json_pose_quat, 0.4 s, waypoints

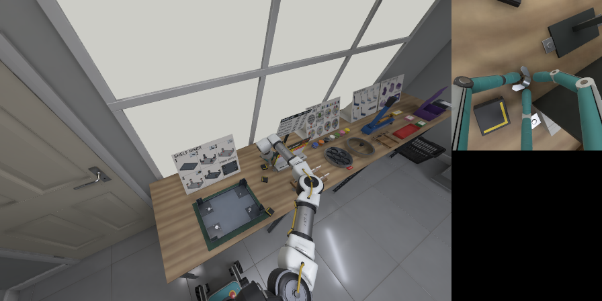R 655 -670 16, 6 -45 -89, -80 -56 23, 23, tips 0 -18 199, 15 9 200, -15 9 200. Base. Camera 166 -46 964, 59 -29 -75, -44 -90 0
{"arm": {"position": [0.655, -0.670, 0.016], "rotation": [0.195, 0.873, -0.429, 0.128], "gripper": 0.023, "thumb": [0.000, -0.018, 0.199], "index": [0.015, 0.009, 0.200], "middle": [-0.015, 0.009, 0.200]}, "base": [0.000, 0.000, 0.000]}

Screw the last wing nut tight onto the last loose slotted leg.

{"arm": {"position": [0.654, -0.670, 0.016], "gripper": 0.000, "thumb": [0.000, -0.010, 0.199], "index": [0.007, 0.004, 0.200], "middle": [-0.007, 0.004, 0.200]}}
